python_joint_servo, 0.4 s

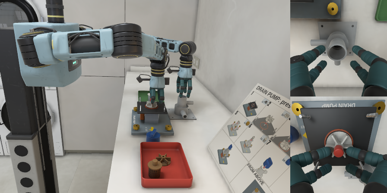R joints 99 12 -108 86 100 -75 -19, 469 0 102, 0 0 -100, 0 100 0, 24, tips 19 -20 109, 19 20 109, -19 21 109, -19 -21 109. L joints 89 11 -94 46 92 -87 -55, 615 116 119, 0 1 -100, -1 100 1, 52, tips 19 34 131, 19 -34 131, -19 -34 131, -19 34 131. Torso joints 803. Base. Camera 377 -920 463, 4 94 -34, 100 -3 4
right.servo_j([1.733, 0.217, -1.888, 1.504, 1.748, -1.302, -0.337])
right.gripper.move(0.024)
right.move_thumb(0.019, -0.020, 0.109)
right.move_index(0.019, 0.020, 0.109)
right.move_middle(-0.019, 0.021, 0.109)
right.move_ring(-0.019, -0.021, 0.109)
left.servo_j([1.557, 0.199, -1.635, 0.800, 1.602, -1.514, -0.956])
left.gripper.move(0.052)
left.move_thumb(0.019, 0.034, 0.131)
left.move_index(0.019, -0.034, 0.131)
left.move_middle(-0.019, -0.034, 0.131)
left.move_ring(-0.019, 0.034, 0.131)
torso.move(0.803)
base.move(0.000, 0.000, 0.000)

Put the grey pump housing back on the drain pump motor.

right.servo_j([1.759, 0.227, -1.862, 1.514, 1.767, -1.336, -0.338])
right.move_middle(-0.019, 0.020, 0.109)
right.move_ring(-0.019, -0.020, 0.109)
left.move_thumb(0.019, 0.035, 0.131)
left.move_index(0.019, -0.035, 0.131)
